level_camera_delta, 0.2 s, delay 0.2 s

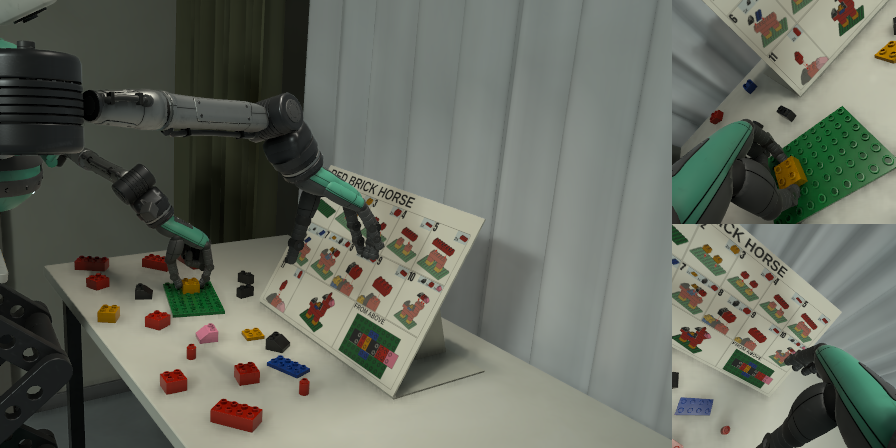R 9 318 982, 0 100 0, 87 0 49, 96, tips 15 -12 123, 21 106 124, 4 106 125, -13 107 122, -28 104 102. L -256 512 1336, 0 100 -1, -95 0 -32, 16, tips 15 -26 124, 15 -68 125, 7 -45 63, -10 -43 56, -22 -42 51. Camera 537, 2 27 96, 100 -6 0

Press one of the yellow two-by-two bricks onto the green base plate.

R500500500500500500500 L500497500500500500508t500508500i500493500m500500502r499500500l500501501
